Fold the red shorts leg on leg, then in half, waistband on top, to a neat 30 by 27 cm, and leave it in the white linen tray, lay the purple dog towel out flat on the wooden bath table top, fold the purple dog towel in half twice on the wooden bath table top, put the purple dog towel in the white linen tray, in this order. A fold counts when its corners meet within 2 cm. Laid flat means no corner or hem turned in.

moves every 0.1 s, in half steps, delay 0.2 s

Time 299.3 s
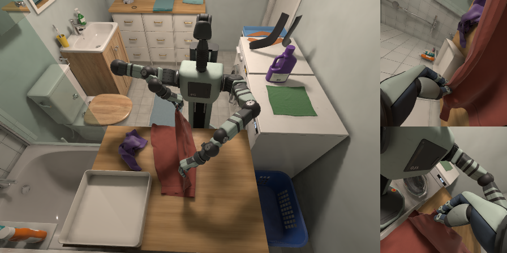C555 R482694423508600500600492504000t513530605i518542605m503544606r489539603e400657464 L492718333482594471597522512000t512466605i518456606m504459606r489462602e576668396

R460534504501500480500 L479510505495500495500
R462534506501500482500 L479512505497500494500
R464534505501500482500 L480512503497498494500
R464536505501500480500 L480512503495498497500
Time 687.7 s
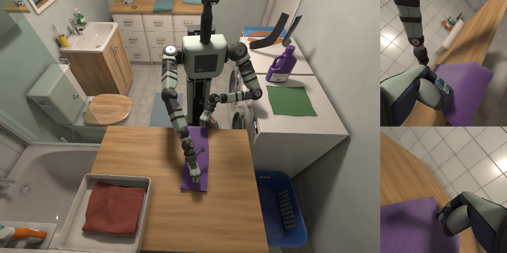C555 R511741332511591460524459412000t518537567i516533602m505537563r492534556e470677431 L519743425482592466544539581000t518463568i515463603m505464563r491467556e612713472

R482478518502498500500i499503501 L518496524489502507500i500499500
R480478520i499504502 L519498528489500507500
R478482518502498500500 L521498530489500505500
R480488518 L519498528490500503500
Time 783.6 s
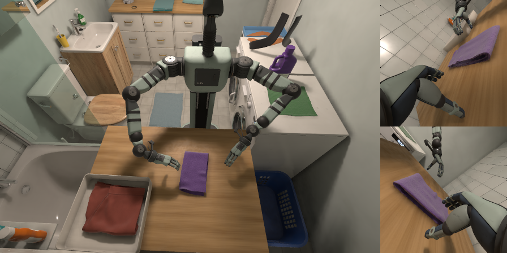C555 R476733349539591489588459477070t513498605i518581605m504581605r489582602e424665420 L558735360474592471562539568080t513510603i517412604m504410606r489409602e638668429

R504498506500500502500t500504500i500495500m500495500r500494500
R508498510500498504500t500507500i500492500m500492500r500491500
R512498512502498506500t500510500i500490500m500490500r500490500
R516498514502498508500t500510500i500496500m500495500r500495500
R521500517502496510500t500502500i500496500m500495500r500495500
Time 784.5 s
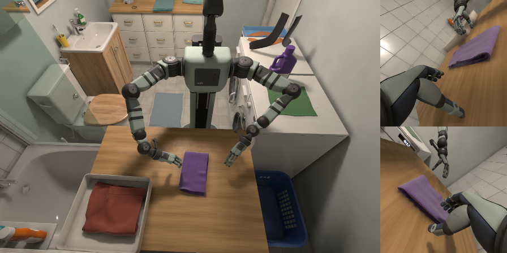C555 R481733354531595493593469480048t513508605i518569606m504569605r489569602e426658419 L558735360474592471562539568080t513510603i517412604m504410606r489409602e638668429

R521502517502496512500t500508499i500494499m500496499e512490492
R521502517502494512500t500500499i500500499m500499500
R521502517502494512500t500504500i500498500m500499500
R522506515502496512500t500498500i500503500m500502500
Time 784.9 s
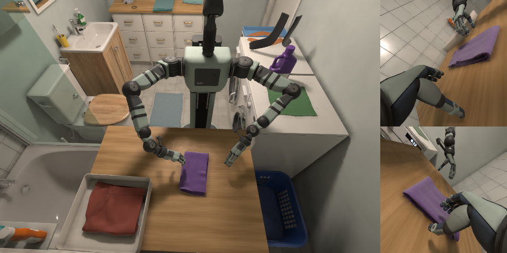C555 R485734357522597495596477482040t513512605i517565605m504566605r489568602e428655418 L558736360474592471562539568080t513510603i517412604m504410606r489409602e638669429

R522508515502496514500
R520510515502496516500i500502500
R518514515502496514500
R514516512502496512500
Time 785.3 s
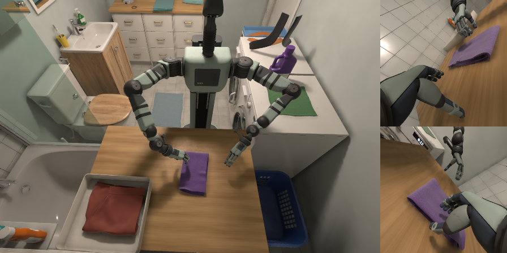C555 R490736360512599498598488485043t513512605i518567605m504568605r489568602e433651415 L558735360474592471562539568080t513510603i517412604m504410606r489409602e638669429

R508518506500498510500
R504520502500498504500
R500520504
R498514502500500500500
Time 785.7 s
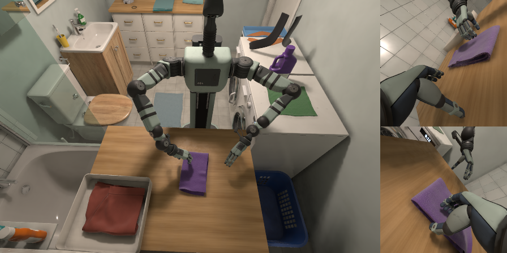C555 R493740362504600499599496487044t513511604i518568605m504568605r489568602e437651412 L558735360474592471562539568080t513510603i517412604m504410606r489409602e638669429

R500510502
hold
hold
hold
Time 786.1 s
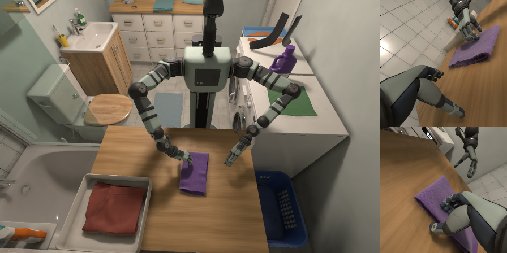C555 R493743362504600500599496487043t513511604i518567605m504568605r489568602e438653412 L558735360474592471562539568080t513510603i517412604m504410606r489409602e638669429

hold
R500500502500500498500
R502502502500500496500
R504502502498500494500
R502502502498500494500
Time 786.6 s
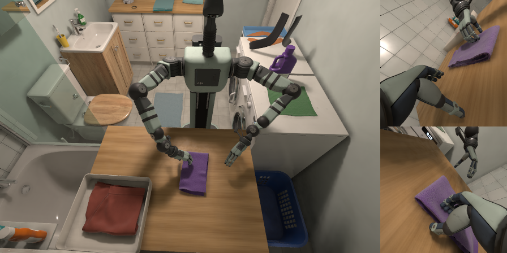C555 R493744362505600500599495487043t513511604i518567605m504568605r489568602e437653412 L558735360474592471562539568080t513510603i517412604m504410606r489409602e638669429

hold
R500500502
hold
Rm499500501
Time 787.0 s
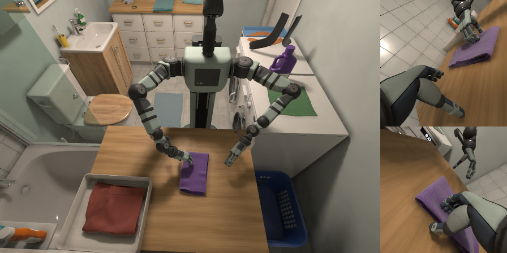C555 R494744362508600499599492488043t513511604i517567605m504568605r489568602e437654412 L558735360474592471562539568080t513510603i517412604m504410606r489409602e638669429

hold
Ri500500501
R500500502
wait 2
Rt500502500i500498500m500498500r500498500
R502500502t500505500i500494499m500494499r500495500
Ri500493499
Rt500505500i500494500m500495500r500495500
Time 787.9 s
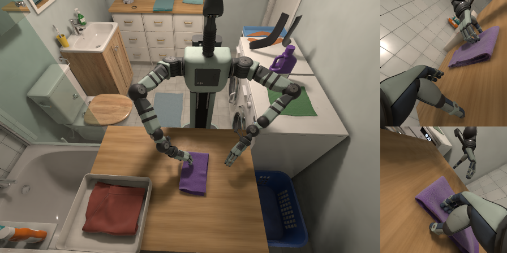C555 R494744362508600499599492488039t513513604i517565606m503565605r490567602e437655412 L558735360474592471562539568080t513510603i517412604m504410606r489409602e638669429

Rt500504500i500495500m500495500r500495500
Rt500504500i500495500r500495500
Rt500504500i500494500m500495500r500495500
Rt500504500i500494500m500495500r500495500
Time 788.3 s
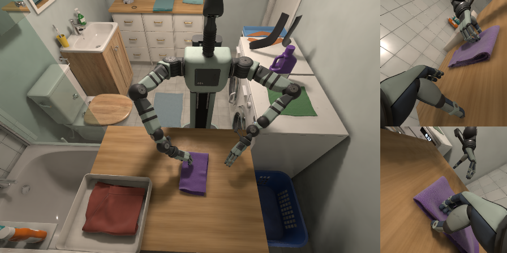C555 R494744362508600499599492488029t513518605i517559606m503560605r490561602e437655412 L558735360474592471562539568080t513510603i517412604m504410606r489409602e638669429

Rt500504500i500494500m500495500r500495500
Rt500505500i500493500m500495500r500495500
Ri500493500m500495500r500495500
Rt500505500i500492499m500495500r500495500
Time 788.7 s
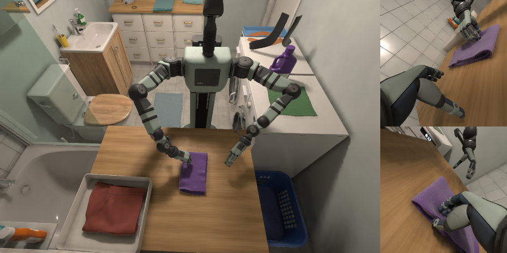C555 R494744362508600499599492488018t513523605i517553606m503554605r490554602e437655412 L558735360474592471562539568080t513510603i517412604m504410606r489409602e638669429

Rt500505500i500491499m500494500r500495500
Rt500506500i500492499m500494500r500495500
Rt500506500i500493499m500494500r500495500
Rt500507499i500493498m500494499r500495500
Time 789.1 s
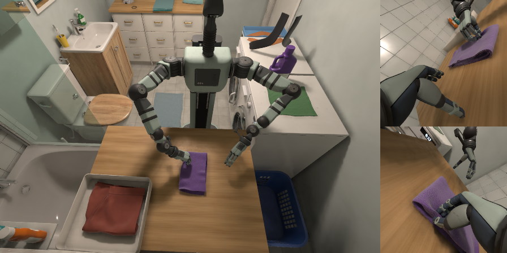C555 R494744362508600499599492488008t513526605i517545606m503548606r489549602e437655412 L558735360474592471562539568080t513510603i517412604m504410606r489409602e638669429

Rt500509499m500493499r500495500
Rt499504499m501493499r500494500
Ri500498499m501494499r500494500
Rt501522492i498488495m501494497
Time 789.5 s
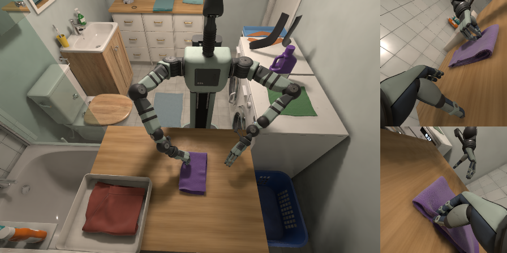C555 R494744362508600499599492488003t513527606i518542606m503543606r489544603e437655412 L558735360474592471562539568080t513510603i517412604m504410606r489409602e638669429

Rt504538481i497480490m501491494
Rt507548469i497474483m501488491
hold
hold
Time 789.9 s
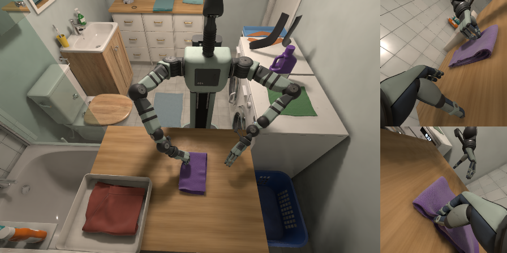C555 R494744362508600499599492488000t512529605i517540605m504541605r489539603e437655412 L558735360474592471562539568080t513510603i517412604m504410606r489409602e638669429

R502500502i496474483
hold
R502498502
R504498502
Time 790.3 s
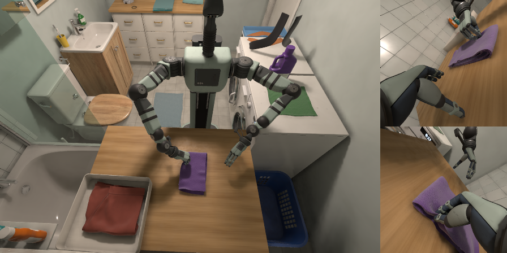C555 R494744362508600499599492488000t513530605i518541605m504541605r489539603e437655412 L558735360474592471562539568080t513510603i517412604m504410606r489409602e638669429

hold
R504500502
hold
R502498500
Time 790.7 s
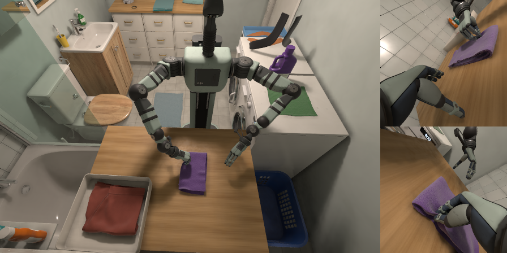C555 R495744362508600499599492488000t513530605i518541605m504541605r489539603e437655412 L558735360474592471562539568080t513510603i517412604m504410606r489409602e638669429

R502498500
R502498502
R502498502
R502498502
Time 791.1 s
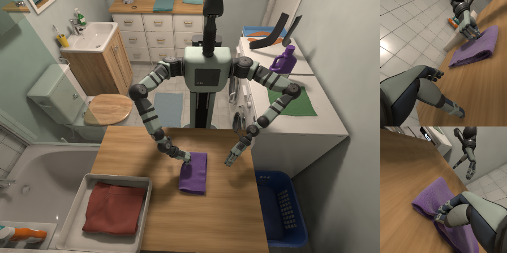C555 R495744362508600499599492488000t513530605i518542605m504541605r489538603e438655411 L558735360474592471562539568080t513510603i517412604m504410606r489409602e638669429

R502498502
Rt507544470
hold
hold
hold
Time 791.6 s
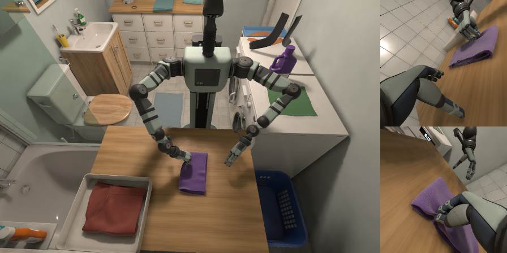C555 R496744362508600499599492488000t513530605i518542605m504541605r489538603e438654411 L558735360474592471562539568080t513510603i517412604m504410606r489409602e638669429

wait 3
R498496502
R498494502
R498494502
R498492502
R498490504
R498490504
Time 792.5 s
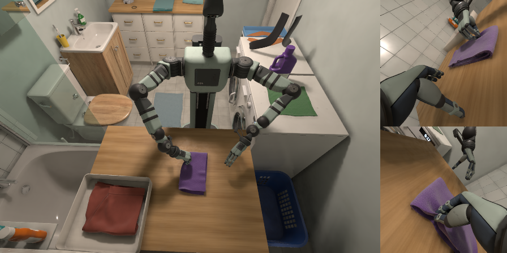C555 R496743362508600499599492488000t513530605i518542605m504541605r489538603e438654412 L558735360474592471562539568080t513510603i517412604m504410606r489409602e638669429

R498490506
R498490508
R498494510
R500496512
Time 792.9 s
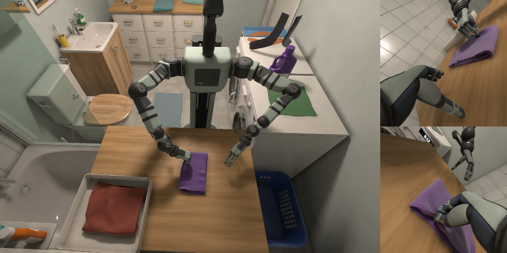C555 R495741362508600499599492488000t513530605i518542605m504541605r489538603e437652412 L558735360474592471562539568080t513510603i517412604m504410606r489409602e638669429

R500498512
R500498512
R500498512
R500498512
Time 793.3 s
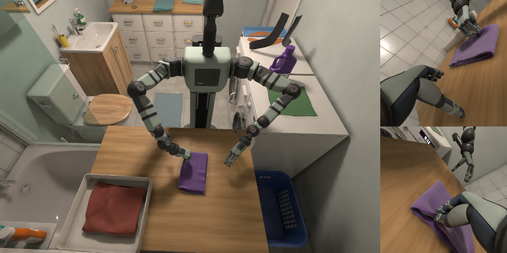C555 R495740364508600499599492487000t513530605i518542605m504541605r489538603e436651413 L558735360474592471562539568080t513510603i517412604m504410606r489409602e638669429

R500498508
R500498506
hold
R500500504
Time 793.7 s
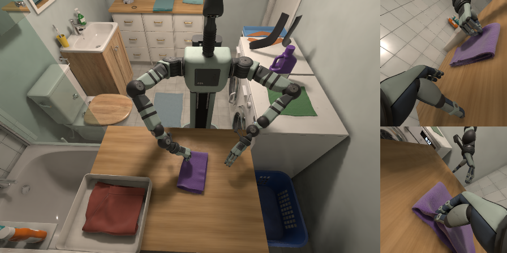C555 R496740366508600499599492488000t513530605i518542605m504541605r489538603e435651414 L558735360474592471562539568080t513510603i517412604m504410606r489409602e638669429

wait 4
R500498502
R502498504
R504496506500498500500
R504496506500496500500
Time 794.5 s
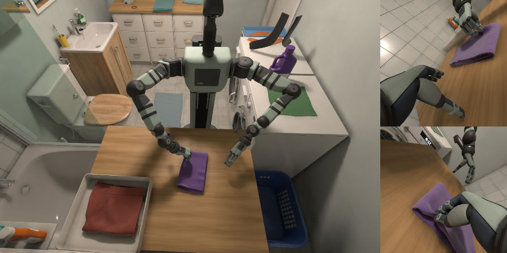C555 R496740366508600499599492488000t513530605i518542605m504541605r489538603e435651414 L558735360474592471562539568080t513510603i517412604m504410606r489409602e638669429

R504496506500496500500
R506496508500496500500
R506496510500496500500
R504496510500496500500
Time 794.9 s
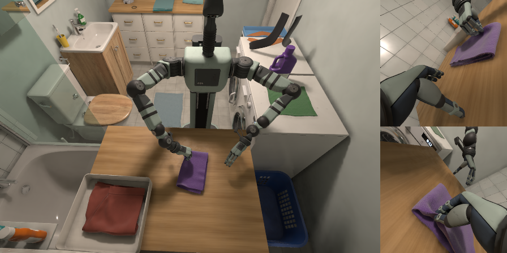C555 R497740367508600499599492490000t513530605i518542605m504541605r489538603e436650413 L558735360474592471562539568080t513510603i517412604m504410606r489409602e638669429

R504496510500496500500
R504496510500496500500
R502498510500496500500
R500498508
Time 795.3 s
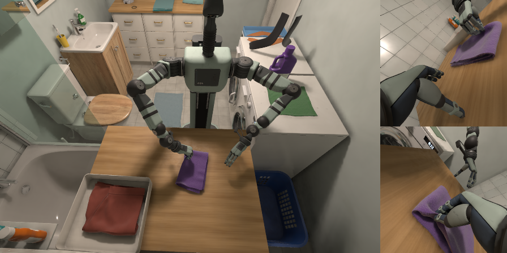C555 R498739369508600499599492493000t513530605i518542605m504541605r489538603e436649413 L558735360474592471562539568080t513510603i517412604m504410606r489409602e638669429

R500498506500498500500
R500498506
hold
hold
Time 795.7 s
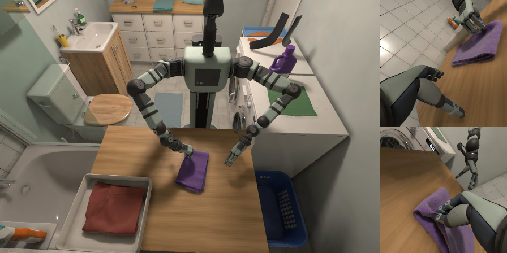C555 R499739370508600500600492495000t513531605i518542605m504541605r489538603e436649413 L558735360474592471562539568080t513510603i517412604m504410606r489409602e638669429

hold
L492498498500504500500t500497501i500503501m500504500r500504500
L484496492500508498500t500493501i500507501m500507500r500507500
L474494485502512498500t500490501i500510501m500510500r500510500
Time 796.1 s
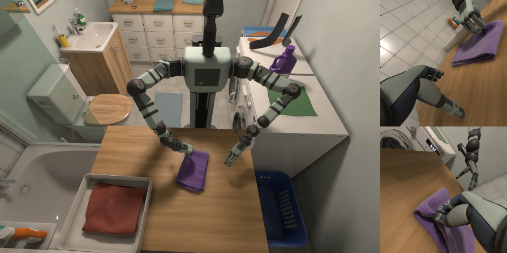C555 R499739370508600500600492495000t513531605i518542605m504541605r489538603e436649413 L558735360474592471562539568080t513510603i517412604m504410606r489410602e638669429

L465494479504516496500t500489501i500509500m500511500r500510500
L459494475504520496500t500490500m500511500r500511500
L453494475504522494500t500491500i500505499m500510500r500510500
L453494475504522494500t500497500i500502500m500504500r500504500
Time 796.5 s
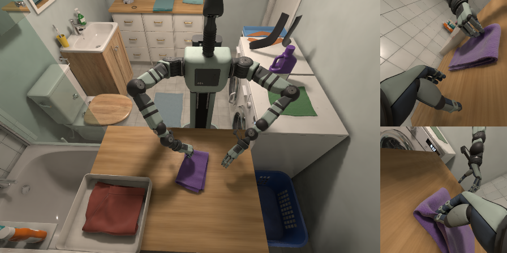C555 R499739370508600500600492495000t513531605i518542605m504541605r489538603e436649413 L551735355473593477571535560061t513498605i517424606m504424606r489423603e632667421

L453496477504522494500t500496500i500503500m500503500r500503500
L453498477504522494500i500503500
L453498477504522494500
L455498479504522494500t500498500i501500500m500502500
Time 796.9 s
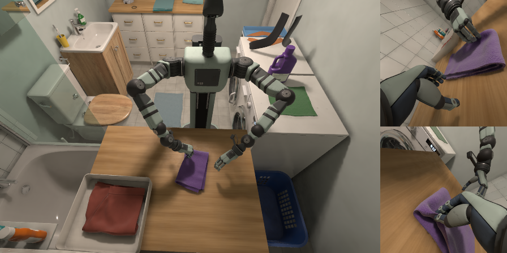C555 R499739370508600500600492495000t513531605i518542605m504541605r489538603e436649413 L542734351474595484581531550052t513493605i517427606m504429606r489428603e624665414

L455500481504522492500t501484498i500507499m500505499
L455502483504522490500t500500499i500499500m500501500
L456506485504522488500t500503500i500501500m500499500
L456508485502520488500i500498500
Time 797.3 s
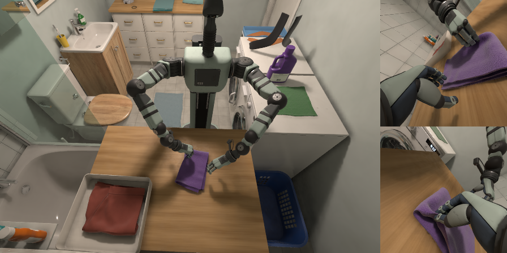C555 R499739370508600500600492495000t513531605i518542605m504541605r489538603e436649413 L531735345478597492591523534038t513483604i517432605m504433605r489429603e606663405

L456508485502520488500
L462510489504518488500
L468510491504514490500
L476508495502510494500
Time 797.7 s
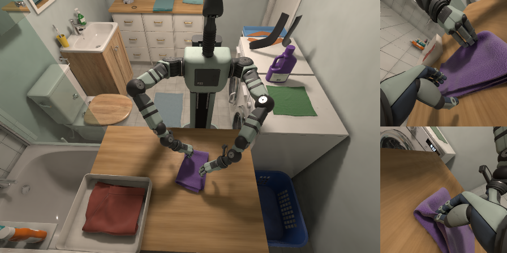C555 R498739370508600500600492495000t513531605i518542605m504541605r489538603e436649413 L522737342485599496597515521047t513491605i517430605m504431605r489429603e593663401

L484504498500508496500
L494502500
hold
L502498504500500500500
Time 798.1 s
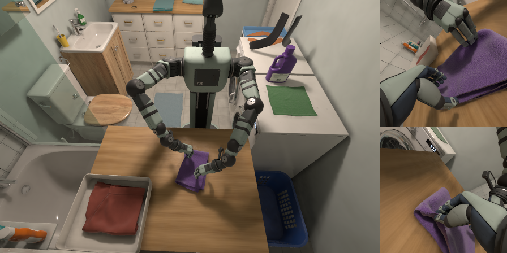C555 R498739370508600500600492495000t513531605i518542605m504541605r489538603e436649414 L517738340490600499599510514047t513491605i517430605m504431605r489429603e580665400

hold
hold
L500502500
L500506498500502502500
L498510500500502504500
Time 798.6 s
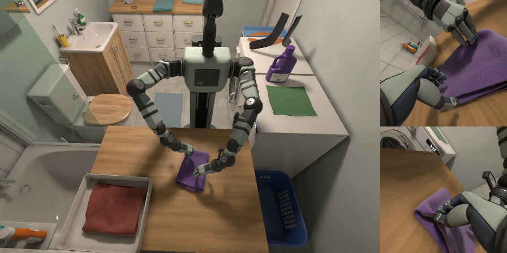C555 R498739370508600500600492495000t513531605i518542605m504541605r489538603e436649414 L517739340490600499599510514047t513491605i517430605m504431605r489429603e579666400

L498512500498502504500
L498512498498502506500
L498512500
L498512502500500502500
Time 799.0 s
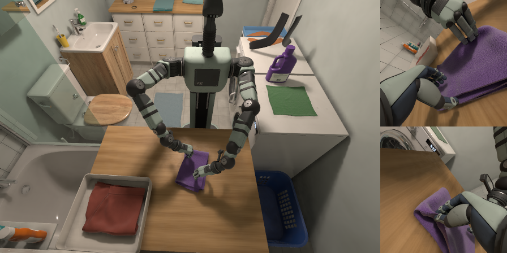C555 R498739370508600500600492495000t513531605i518542605m504541605r489538603e436649414 L516741339487599498598513512047t513491605i517430605m504431605r489429603e577670400

L498512502500500502500
L500512502
L500508502
hold
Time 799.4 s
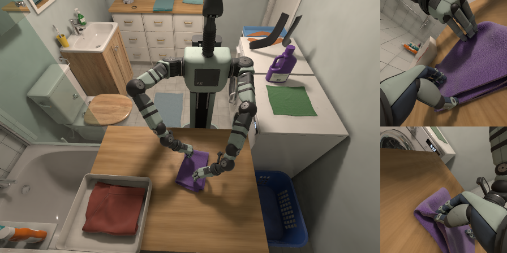C555 R498739370508600500600492495000t513531605i518542605m504541605r489538603e436649414 L515744338485599499598515511047t513491605i517430605m504431605r489429603e575673400

hold
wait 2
L504498506
hold
hold
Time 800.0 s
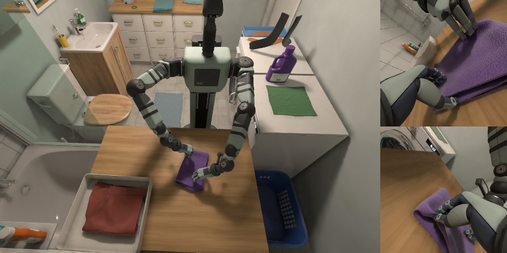C555 R498739370508600500600492495000t513531605i518542605m504541605r489538603e436649414 L515745338485599499598515511047t513491605i517430605m504431605r489429603e573674401

L502498506
hold
hold
Lt500498500i500502500m500502500r500502500
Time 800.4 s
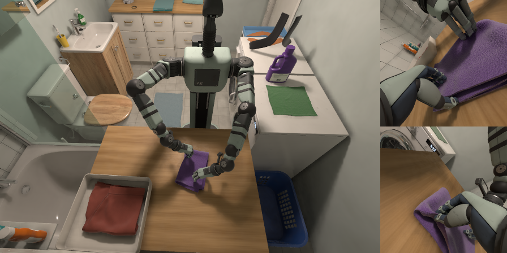C555 R498739370508600500600492495000t513531605i518542605m504541605r489538603e436649414 L515745338485599499598515511048t513491605i517430605m504430605r489429603e574674401

Lt500495500i500505500m500505500r500505500
hold
Lt500495500i500505500m500505500r500505500
Lt500496500i500505500m500505500r500505500
Lt500496500i500505500m500505500r500506500
Lt500496500i500505500m500505500r500506500
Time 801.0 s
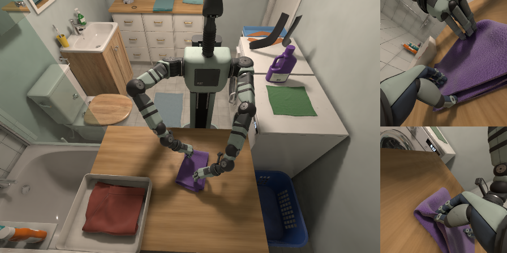C555 R498739370508600500600492495000t513531605i518542605m504541605r489538603e436649414 L515745338485599499598515511037t513486605i517436605m504435605r489435603e574674401

Lt500495500i500505500m500506500r500506500
Lt499495500i500505500m500506500r500506500
Lt499495500i500505500m500506500r500506500
Lt500495500i500505500m500506500r500506500
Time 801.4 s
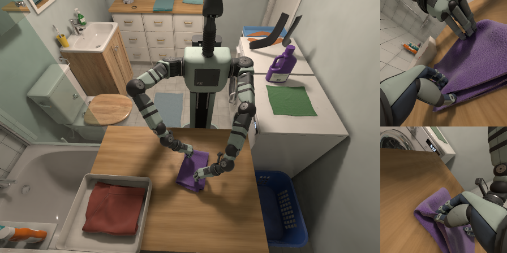C555 R498739370508600500600492495000t513531605i518542605m504541605r489538603e436649414 L515745338485599499598515511029t513482605i517441605m504440606r489441603e574674401

Lt500495500i500506500m500506500r500506499
L502498504t500495500i500506500m500506500r500506499
R502498502 Lt500494500i500506500m500507499r500506500
Lt500494500i500506500m499507499r500505500
